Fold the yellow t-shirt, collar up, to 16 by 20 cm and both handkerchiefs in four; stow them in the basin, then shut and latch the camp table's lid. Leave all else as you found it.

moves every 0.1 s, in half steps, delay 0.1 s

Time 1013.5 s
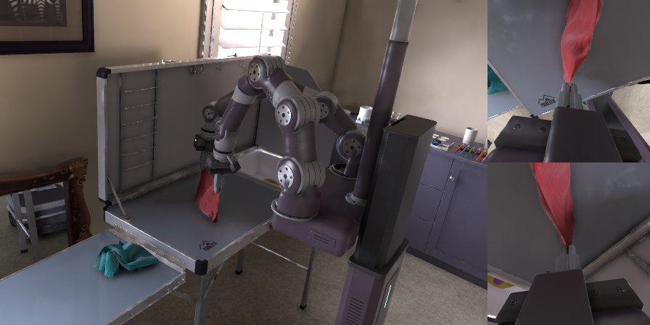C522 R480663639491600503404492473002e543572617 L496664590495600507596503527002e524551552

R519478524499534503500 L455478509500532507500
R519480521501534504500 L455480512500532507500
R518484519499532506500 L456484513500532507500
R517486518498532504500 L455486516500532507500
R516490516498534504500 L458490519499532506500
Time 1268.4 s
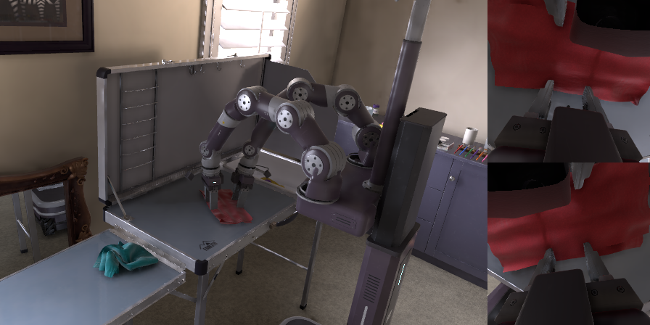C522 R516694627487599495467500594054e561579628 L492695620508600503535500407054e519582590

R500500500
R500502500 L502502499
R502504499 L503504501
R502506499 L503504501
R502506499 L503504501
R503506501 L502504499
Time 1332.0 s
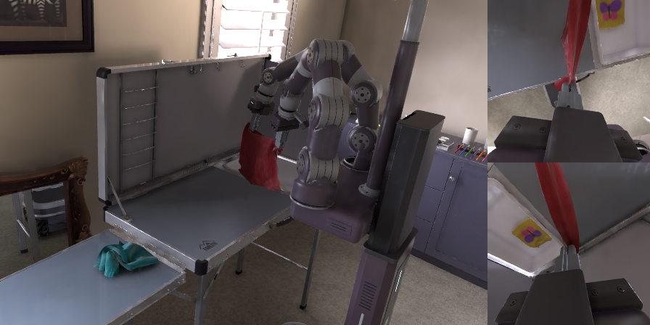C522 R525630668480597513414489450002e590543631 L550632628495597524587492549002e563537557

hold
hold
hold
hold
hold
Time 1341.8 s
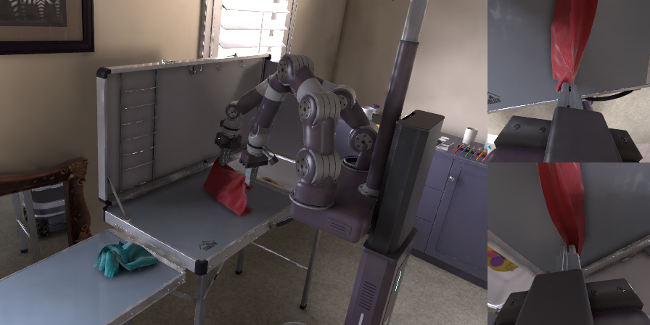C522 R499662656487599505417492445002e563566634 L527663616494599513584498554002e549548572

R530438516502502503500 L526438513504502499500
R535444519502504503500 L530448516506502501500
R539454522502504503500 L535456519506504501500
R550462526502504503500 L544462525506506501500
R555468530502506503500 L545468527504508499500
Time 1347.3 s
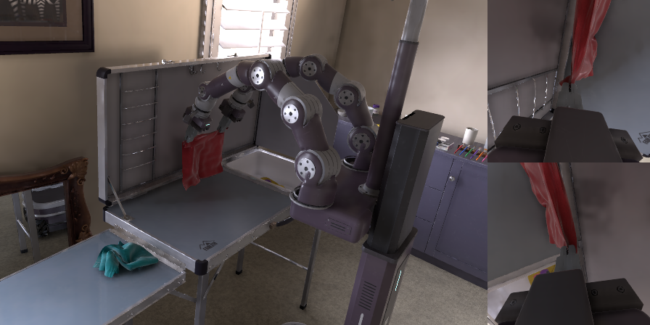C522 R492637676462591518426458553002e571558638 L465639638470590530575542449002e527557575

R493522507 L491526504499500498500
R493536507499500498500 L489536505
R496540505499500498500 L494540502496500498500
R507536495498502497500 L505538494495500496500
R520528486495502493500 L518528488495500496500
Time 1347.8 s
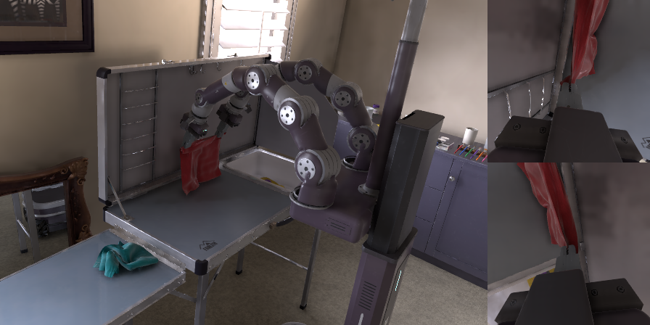C522 R490646677464591518426460554002e567563640 L463648639472592528576539448002e523563578

R533522477496500491500 L533522477494500495500
R541520472496500491500 L541520472493500493500
R543522471495500489500 L541522472493500490500
R540522473495500489500 L538522474493500490500
R536524475495500489500 L536526475492500491500
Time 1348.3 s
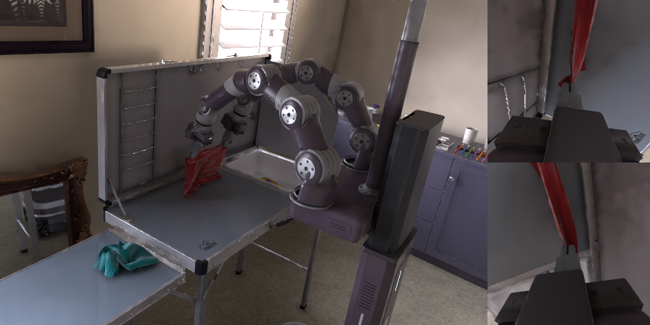C522 R499652671471595514423469556002e569561638 L472654633478595523578531446002e525562577

R536524475495500489500 L536524475492500491500
R538526474493500490500 L536524475492500491500
R536524475493500490500 L539526476493500493500
R535526476496500491500 L537526477493500493500
R536528475496500491500 L535526476493500493500
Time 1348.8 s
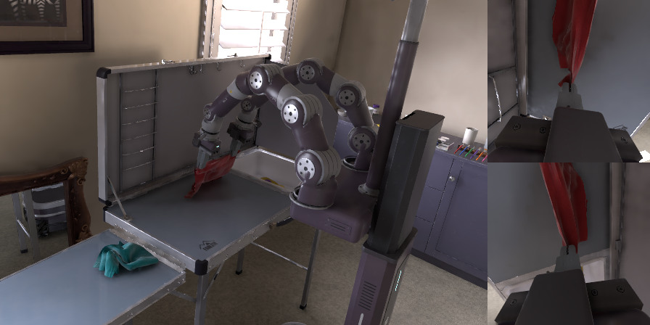C522 R508660664480598509421479557002e569561637 L481662626485598516580521444002e527561578

R533530475496500491500 L533530475493500493500
R532528476496500491500 L533530477493500493500
R533530477496500491500 L533530477493500493500
R535530476494500492500 L533530477493500493500
R535530476494500492500 L533530477494500492500
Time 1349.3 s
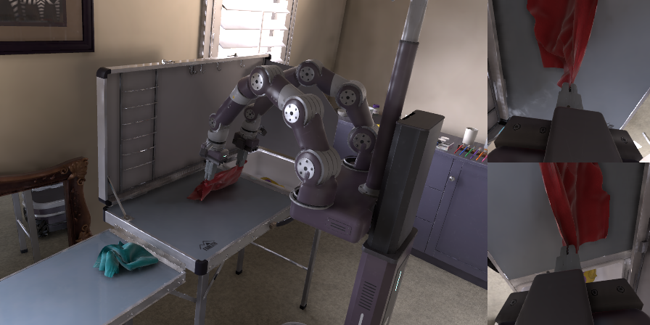C522 R517669658489599505419488558002e569563636 L490670620491599509581512443002e527563579

R535530476496500491500 L533530477494500492500
R535528476497500492500 L535530476494500495500
R533528477498500494500 L536528478495500496500
R535528476 L536528478496500498500
R533528475498500497500 L535530476498500497500
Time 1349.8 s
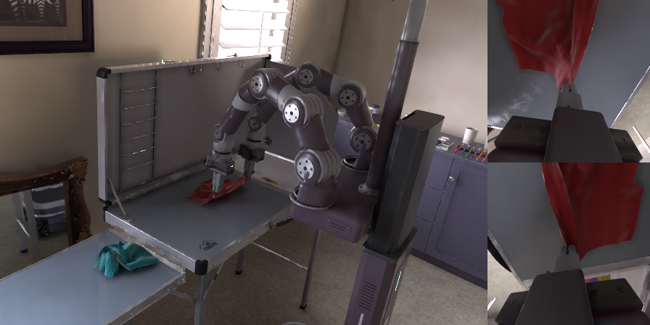C522 R526677652495600502419495558002e568565635 L499679614496600504582505443002e528565580

R535526473497500495500e490506500 L535528476498500497500e500506500
R536526475497500495500 L535526476495500496500e502510506
R535524476499500496500 L535524476
R538524474499500496500 L538524474498500497500
R543518471 L541518472
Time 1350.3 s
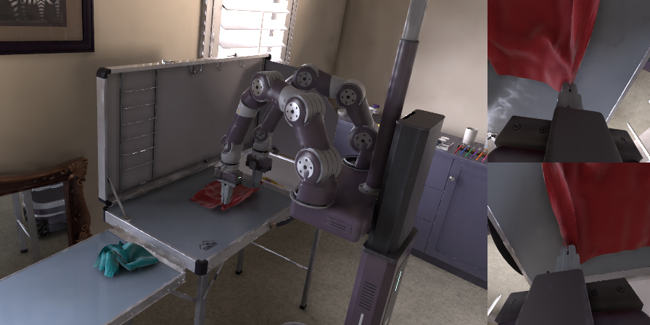C522 R535685645499600501419499558002e566567634 L508687607499600501582501443002e529568581

R545516467 L546518468499500498500
R538516474 L538518474
R525518483 L526518485
R508522494 L508522494
R495524503 L493522505
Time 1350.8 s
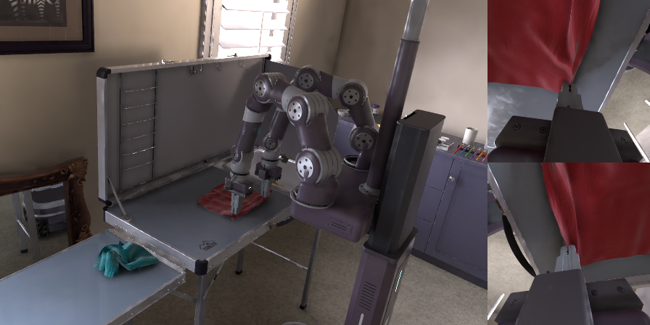C522 R543690639500600500419500558002e566569632 L517692601500600500582500443002e530570582

R493514505 L492514506
hold
hold
R503498498
hold
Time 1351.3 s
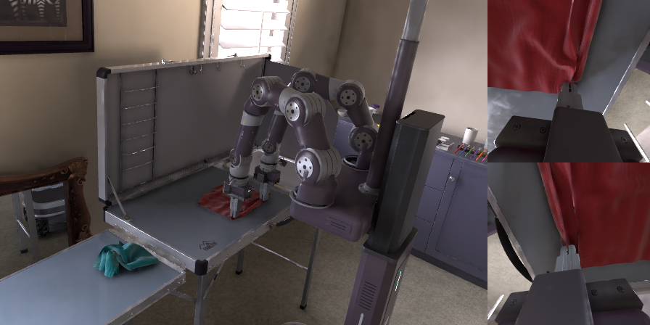C522 R542693640500600500419500558002e565571632 L516695602500600500582500443002e529571583

hold
hold
R502500499
R502502499 L502500499
R502502499 L502502499
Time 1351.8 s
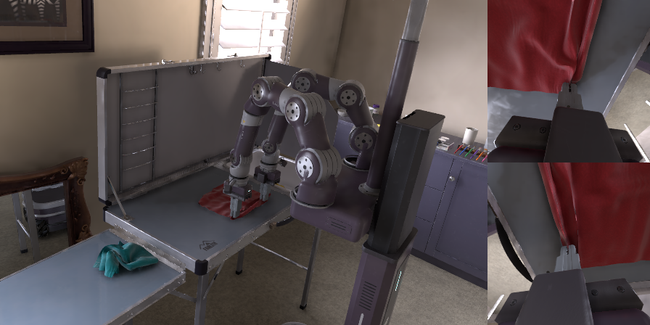C522 R542693640500600500419500558002e565571632 L516695602500600500582500443002e529571583

R502502499
R502502499
R500502500
R500502500
R502502499500500500510 L502502499500500500508
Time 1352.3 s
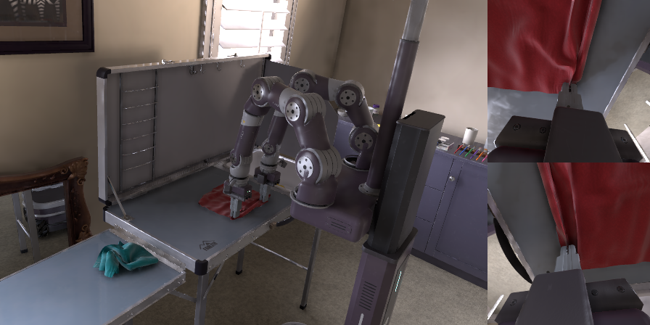C522 R542694640500600500419500558002e564572633 L516695602500600500582500443002e529572583

R507502495500500500509 L505502497
R510500493500500500514 L510500493500500500511
R512498492 L512498492
R512498492500500500512 L512500492500500500511
R510498493 L512502492
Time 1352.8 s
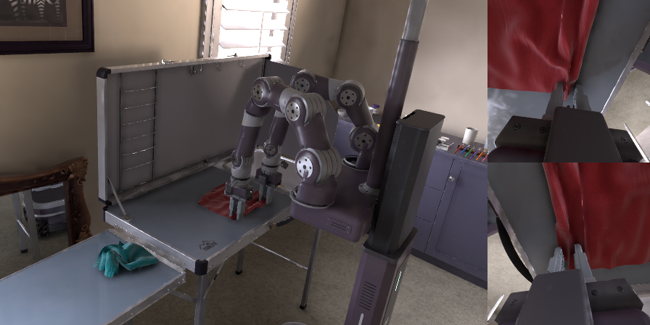C522 R544695638500600500419500558031e565572632 L518696600500600500582500443032e530572583

R510498493500500500511 L512502492500500500510
R512498492 L512502492
R512500492 L510502493
L507500495
hold
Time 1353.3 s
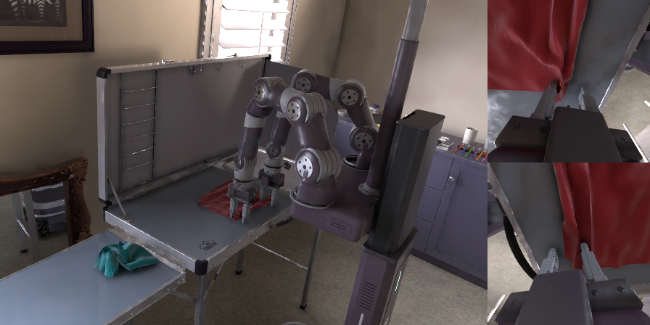C522 R547695637500600500419500558042e565571631 L520696599500600500582500443042e531572583

hold
R504488502 L502488499
R505474504 L502474499
R509462506 L502460499
R508456509 L502454499501502502500
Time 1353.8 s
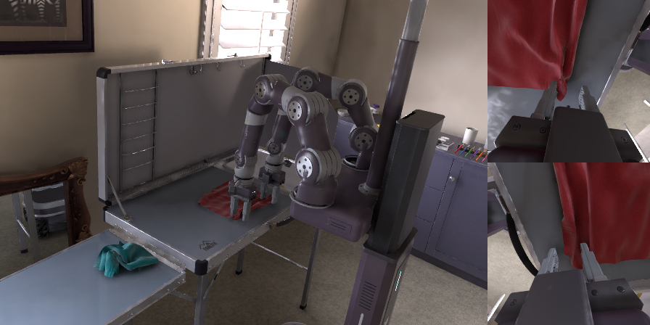C522 R547690638500600500418500558042e568567631 L520692599500600500582500443042e532567581

R507460507 L502460499
R506470505 L502470499
R504484502 L502484499
R500494500
R500498500
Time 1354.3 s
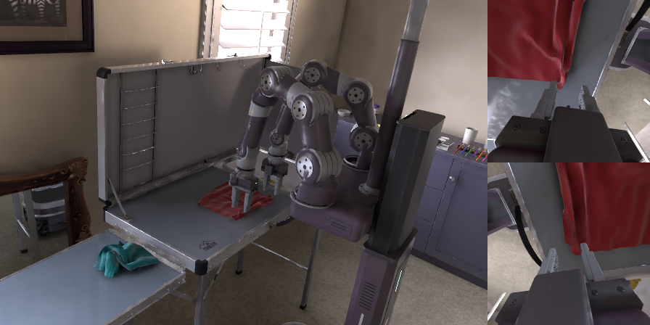C522 R548684639500600500419500558042e572562631 L520685599500600500581501442042e535562578

hold
R501498502 L500498500
R494498512 L488498508
R483500524500500500497 L475498517500500500497
R474502537 L464500525
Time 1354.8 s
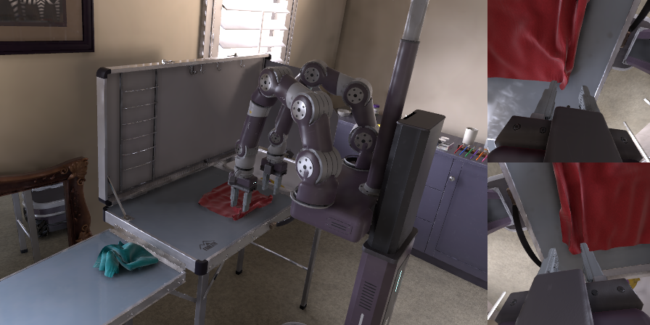C522 R547684642500600500418500558039e571562633 L517685601500600500581500442039e533563579

R469502543 L458502531
R466504543501498502500 L457504532500498500500
R467504540501498502496 L459506528500498500496
R468508534 L462508526
R467510530 L464510525
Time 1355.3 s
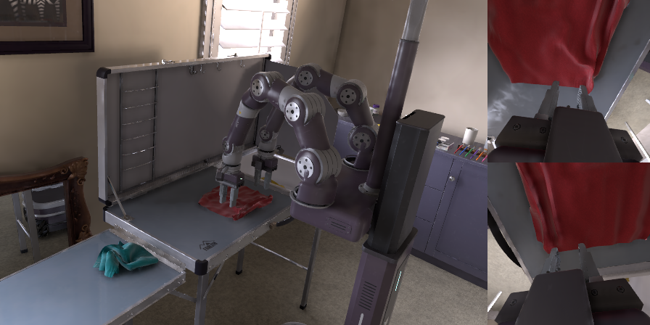C522 R537685653500600500418500557035e568568639 L506687609501600500582499443035e528569582

R470522523 L466522521
R470532520 L469532519
R477534516 L475532517
R484528511 L484528511
R493514505 L493514505
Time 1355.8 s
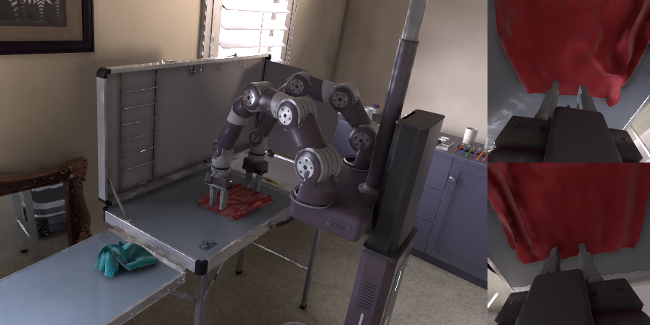C522 R530693659500600500418501557035e563577643 L498695615501600500582499443035e522578586

hold
L502498499
hold
hold
R500502500 L502500499
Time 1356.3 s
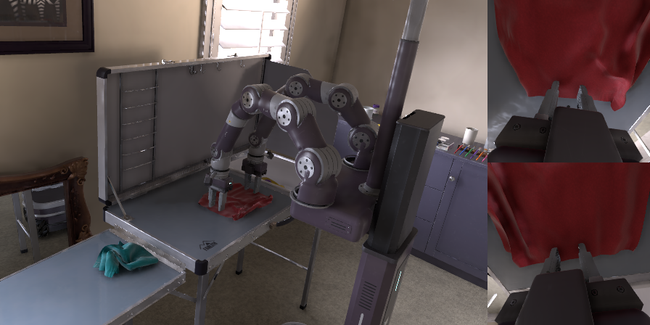C522 R530694659500600500418500557035e562577643 L498695615500600500582500443035e522579586

R500504500 L502502499
R502504499 L502504499
R502504499 L502504499
R502504499500500500497 L501504497
R501502497 L501504497
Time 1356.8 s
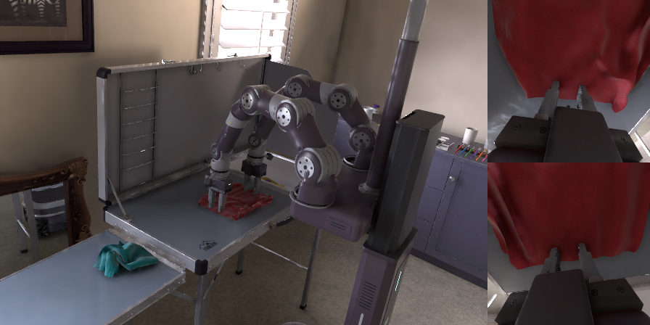C522 R530695659500600500418500557032e562579643 L498697615500600500582500443035e522580586

R501500497 L502502499500500500497
R502500499 L502500499500500500508
L502500499500500500490
hold
L502500499500500500510
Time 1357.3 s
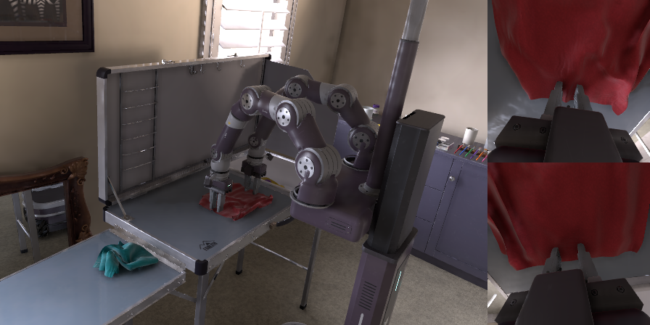C522 R530695659500600500418500557032e562579643 L498697615500600500582500443024e522580586

hold
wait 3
R502502499
R502504499500500500490 L502502499500500500490
R502504499500500500490
L502504499
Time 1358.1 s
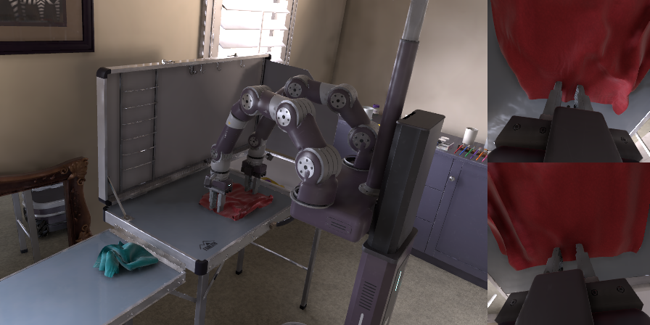C522 R530695659500600500418500557023e562579643 L498697615500600500582500443024e522580586

hold
R502504499500500500492 L502504499499500498490
L502504499499500498490
R502504499500500500492 L502502499500500500494
R502504499500500500492
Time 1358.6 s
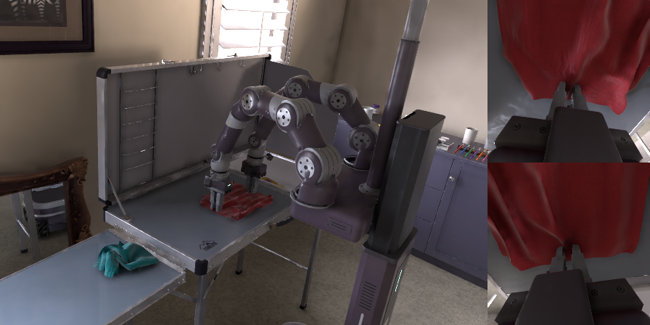C522 R530695659500600500418500557005e562579643 L498697615500600500582500443007e522580586

R502504499500500500504 L502504499
L502504499500500500503
R502504499500500500495 L502504499500500500495
L502502499
hold
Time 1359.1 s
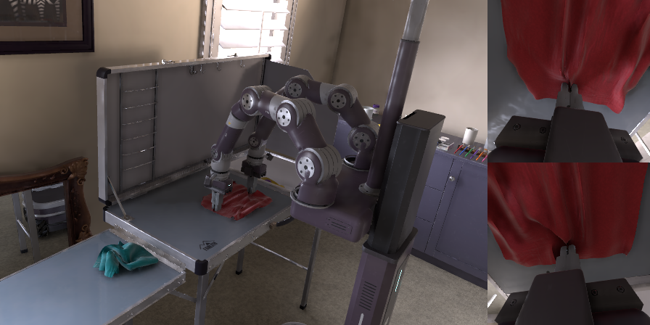C522 R529695659500600500418499557002e562579643 L498697615500600500582500443002e522580586

hold
L502504499
hold
hold
hold
hold
hold
L502502499
hold
L502504499
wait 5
L502502499
hold
L502504499
hold
hold
hold
hold
R503506498
hold
R503504498
hold
L502502499
hold
L502504499
hold
R502506499
hold
hold
R502504499
hold
hold
hold
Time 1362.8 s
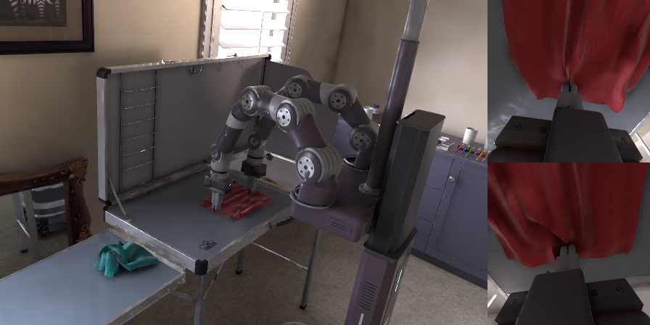C522 R530695659500600500418500557002e562579643 L498697615500600500582500443002e522580586

L502502499
hold
L502504499
hold
hold
hold
R502506499
hold
R502504499
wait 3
R502490499 L502490499
R502476499 L502474499
R502458499 L502456499
R502446499498502501500 L503444498
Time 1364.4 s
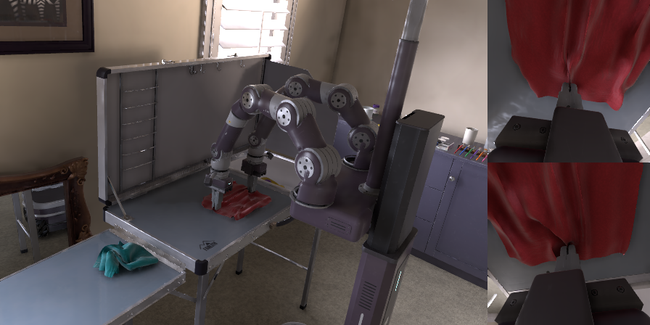C522 R530692659500600500418500557002e563575642 L498694615500600500582500443002e523576585

R501440497 L503440498499500498500
R500442500499500498500 L503444498
R498444501499494498500 L505446497499496498500
R497444502500488500500 L508444497500490500500
R496444505500484500500 L515442494500484500500
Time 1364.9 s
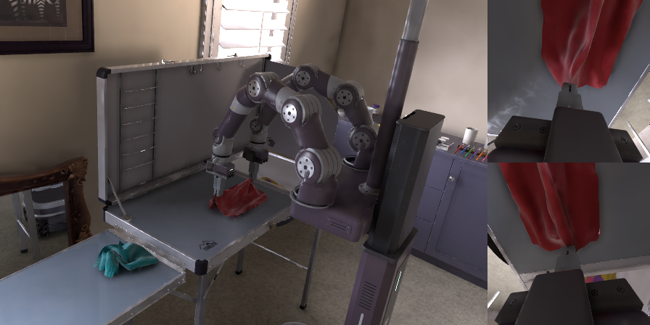C522 R529677659499600499417500555002e569564640 L499678614500600500583500445002e527565581

R495442506500482500500 L523440491500482500500
R492442510500482500500 L529442490499482498500
R492448510501480497500 L534448489499480498500
R492460510499480498500 L535460488499480498500
R493472507500480500500 L536472489499480498500
